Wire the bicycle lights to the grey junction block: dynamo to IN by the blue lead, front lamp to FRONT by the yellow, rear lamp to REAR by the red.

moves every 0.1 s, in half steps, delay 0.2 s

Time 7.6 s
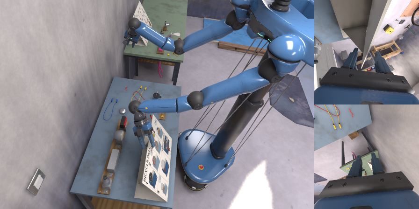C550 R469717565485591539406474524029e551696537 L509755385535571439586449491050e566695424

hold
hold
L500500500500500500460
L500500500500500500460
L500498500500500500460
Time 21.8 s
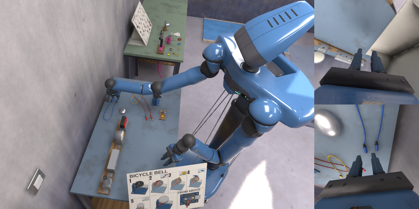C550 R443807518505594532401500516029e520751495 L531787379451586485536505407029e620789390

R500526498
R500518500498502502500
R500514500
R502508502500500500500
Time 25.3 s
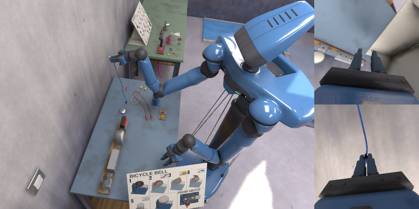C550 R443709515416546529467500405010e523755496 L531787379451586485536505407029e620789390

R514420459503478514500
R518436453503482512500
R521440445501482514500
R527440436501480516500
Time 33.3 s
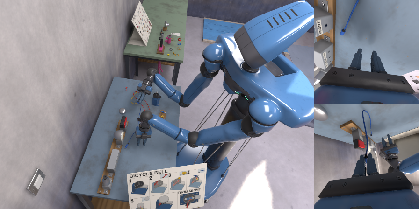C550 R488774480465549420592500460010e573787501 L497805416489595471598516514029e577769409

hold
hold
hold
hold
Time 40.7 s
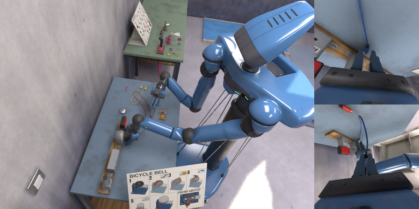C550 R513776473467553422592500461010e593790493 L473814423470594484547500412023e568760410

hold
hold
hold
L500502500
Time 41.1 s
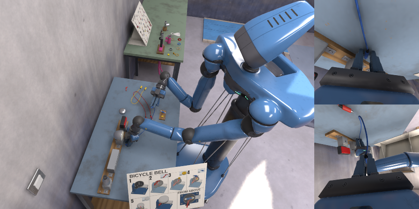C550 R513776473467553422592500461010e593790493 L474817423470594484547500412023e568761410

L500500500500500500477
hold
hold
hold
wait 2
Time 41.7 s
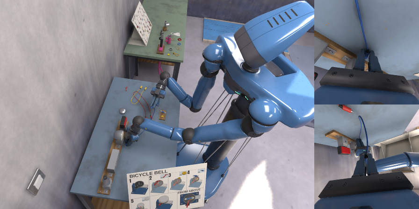C550 R513776473467553422592500461010e593790493 L474817423470594484547500412012e568761410

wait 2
R493506484502508494500 L504488500
R484514465503516486500 L510472497500502500500
R471524437505528476500 L515448485498504498500
R459532412504540468500 L518430469496508498500
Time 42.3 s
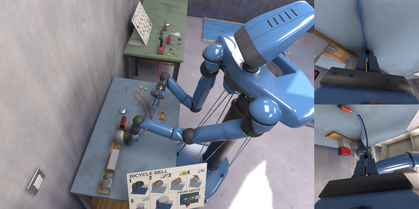C550 R511777470465555424590497457010e593790493 L474815423470594484547500412011e568761410

R454538394502544464500 L513430443492514496500
R452540388500546460500 L504440418488522493500
R450540387496546458500 L495446402486528493500
R450540385490544460500 L490450396484530495500
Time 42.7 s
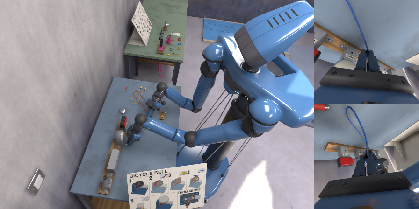C550 R503785450461566436571478433010e593790492 L477801414470594483539495408011e571764407

R450540383484542463500 L490450394482530495500
R452538382482542463500 L492450394482530497500
R452536382478540465500 L492450394482530499500
R452536382474538469500 L490452396482530499500
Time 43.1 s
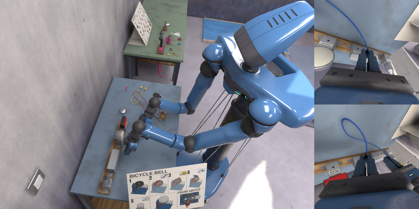C550 R491794425462573443536455418010e580789486 L475790391469593478516482403011e568763398

R454534386471536476500 L491454404484528499500
R456530396471532480500 L492460416486524501500
R466522424477522487500 L495470440488518501500
R479512453486514493500 L496480464492510500500
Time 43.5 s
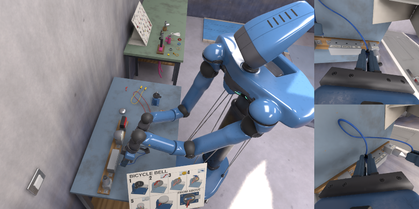C550 R481802399462570440501436423010e569785476 L473780369465590474495470405011e566762389

R491504480 L499490486496504500500
R496500496
hold
L500500500
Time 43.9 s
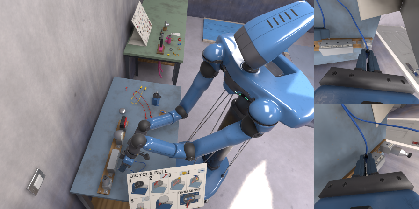C550 R477804390460567438491429430010e565782471 L473776362462588472488466407011e566760385

hold
hold
hold
hold
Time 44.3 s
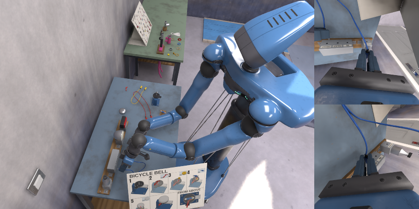C550 R477804390460567437491429430010e564782471 L473776362462588472488466407011e566761385

R499504486
R494508468
R491510452500502500500
R487510443
R483512447
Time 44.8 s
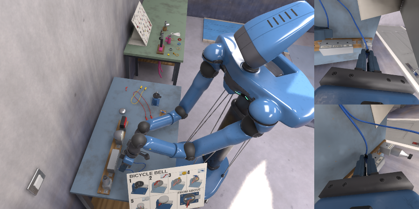C550 R476805387460567437491429430010e563781469 L473776362462588472488466407011e566761385

R478510459
R475504479
R474500495
R474498503
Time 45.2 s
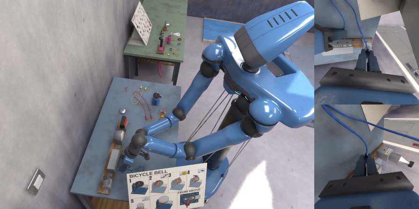C550 R472808376459567438491429430010e558777462 L473776362462588472488466407011e566761385

R478498503
R478498503
R476500503
R474500503
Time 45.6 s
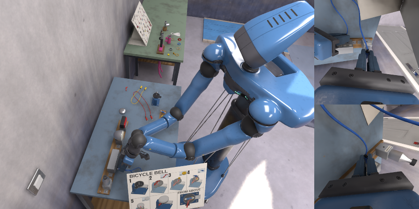C550 R467808375459567438491429430010e554774460 L473776362462588472488466407011e566761385

R470500504
hold
R478500503
hold
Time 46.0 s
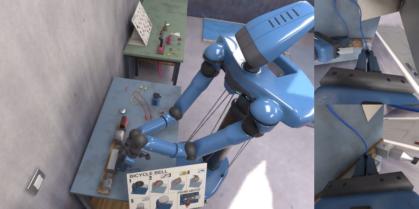C550 R465808375461568437491429430011e551772460 L474776362462588472488466407011e566761385

hold
R484500501
R492500500
R498500500
R504500500
hold
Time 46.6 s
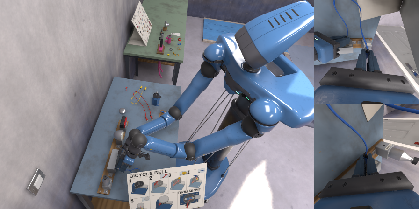C550 R465808375461567437491429430010e551772460 L473776362462588472488466407011e566761385

R504498502
hold
hold
R504498502500500500513
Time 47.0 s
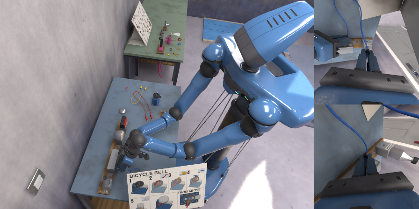C550 R465808375459567438491429430010e552773460 L472776362462588472488466407011e565761385

hold
hold
hold
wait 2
R502498502 L500500500
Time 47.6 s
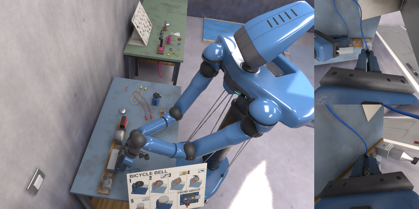C550 R465808375459567438491429430023e553773460 L473776362462588472488466407011e566761385

R507490510 L500506496496500500500
R515478523 L499514490490500503500
R527464549506500498500 L501524484482500503500
R536456574514500497506 L501534476474502503500
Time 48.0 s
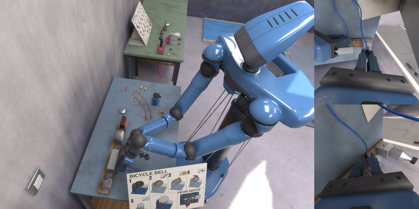C550 R466807376459567438491429430023e553774461 L473777361462588471488465407011e566761385

R541466600526500497500 L500546468464502506500
R542482618538500496500 L500552464458500506500
R541490622544498494500 L498548466462500506500
R538494614542500494500 L499540472468500506500
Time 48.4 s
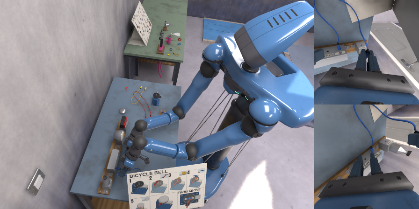C550 R473799392460574445490437423023e559779467 L472785356460580456489447416011e571766387

R529494585530500496500 L501528480478500503500
R517496553520500497500 L501516488488500501500
R507498526512500497500 L500506494494500500500
hold
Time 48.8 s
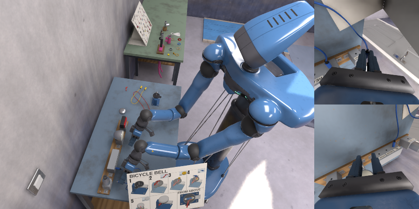C550 R481797415463587467489461409029e563782472 L472794350457566438491429431011e576770389

L500500500
hold
hold
hold
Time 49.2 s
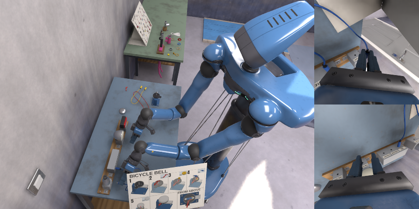C550 R482797418464589472488466407029e563782472 L472795349457564436491427433011e576770389

hold
L498512500
L496528502
L494546502
L488554503
L480544505
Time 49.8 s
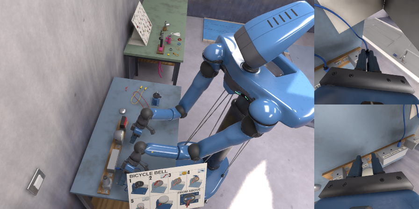C550 R482797418464589472488466407029e563782472 L472798349457564436491427433011e576770389

L474528505
L474514505
L478504505
L478500503
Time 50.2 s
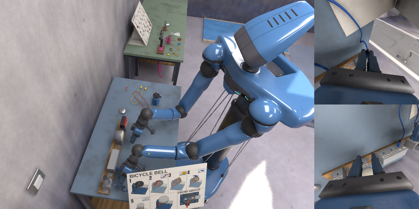C550 R482797418464589472488466407029e563782472 L467807350457564436491427433011e573768389

L478498503
L478498503
L478500503
L474500503
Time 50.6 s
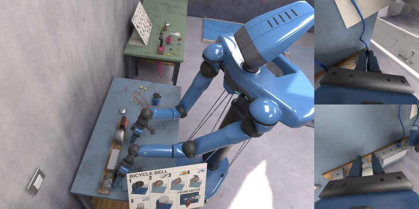C550 R482797418464589472488466407029e563782472 L463808351457564436491427433011e567763390

L472500503
L476500501
hold
hold
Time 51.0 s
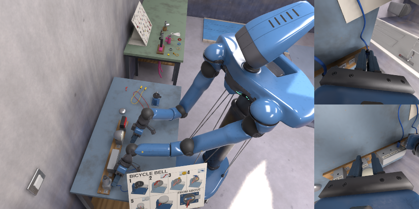C550 R483796418464589472488466407029e563782472 L461808351459564435491427433011e563757390

hold
L486500501
L492500500
L498500500
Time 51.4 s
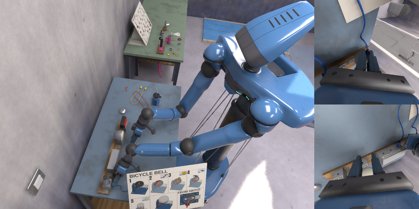C550 R483796418464589472488466407029e563782472 L461808351459564435491427433011e563757390

L504498500
L504498502
hold
hold
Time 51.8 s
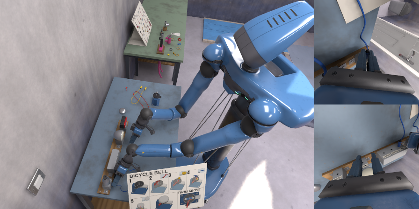C550 R482797418464589472488466407029e563782472 L461808351457564436491427433011e565761390

L502498502500500500513
L504498502
hold
hold
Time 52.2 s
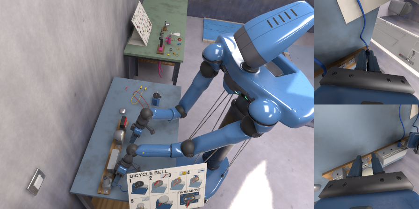C550 R482797418464589472488466407029e563782472 L461808351457564436491427433011e565761390

hold
hold
R506500506 L504494506
R513500511500502500500 L509484516
